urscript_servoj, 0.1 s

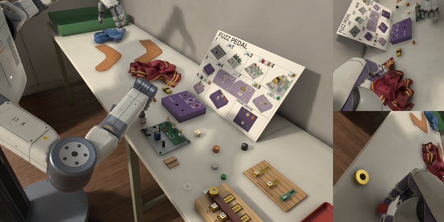R joints 60 36 -70 95 90 -60 -61, 527 -53 21, 23 6 -97, -25 97 0, 5, tips 15 32 124, 16 60 125, 6 43 72, -10 41 64, -21 39 57. L joints 49 83 -25 108 106 -80 -20, 460 380 262, 0 0 -100, -71 71 0, 96, tips 15 12 123, 21 -106 124, 4 -106 125, -13 -107 122, -28 -104 102. Torso joints 642. Base. Camera 427 -817 627, 20 78 -60, 97 -24 1
servoj([1.0483, 0.6356, -1.2299, 1.6658, 1.5655, -1.0513, -1.0610]) # right
rq_move(242) # right
set_thumb([0.015, 0.032, 0.124]) # right
set_index([0.016, 0.060, 0.125]) # right
set_middle([0.006, 0.043, 0.072]) # right
set_ring([-0.010, 0.041, 0.064]) # right
set_little([-0.021, 0.039, 0.057]) # right
servoj([0.8557, 1.4420, -0.4333, 1.8860, 1.8507, -1.3926, -0.3468]) # left
rq_move(0) # left
set_thumb([0.015, 0.012, 0.123]) # left
set_index([0.021, -0.106, 0.124]) # left
set_middle([0.004, -0.106, 0.125]) # left
set_ring([-0.013, -0.107, 0.122]) # left
set_little([-0.028, -0.104, 0.102]) # left
set_torso([0.642])
set_base([0.000, 0.000, 0.0000])

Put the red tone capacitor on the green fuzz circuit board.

servoj([1.0825, 0.6484, -1.1992, 1.6402, 1.6194, -1.1038, -1.1007]) # right
rq_move(255) # right
set_thumb([0.017, 0.045, 0.121]) # right
set_index([0.017, 0.048, 0.122]) # right
set_middle([0.006, 0.043, 0.069]) # right
set_ring([-0.010, 0.041, 0.061]) # right
set_little([-0.020, 0.039, 0.054]) # right
servoj([0.8569, 1.4403, -0.4335, 1.8859, 1.8494, -1.3938, -0.3458]) # left
set_base([0.000, 0.000, 0.0002])
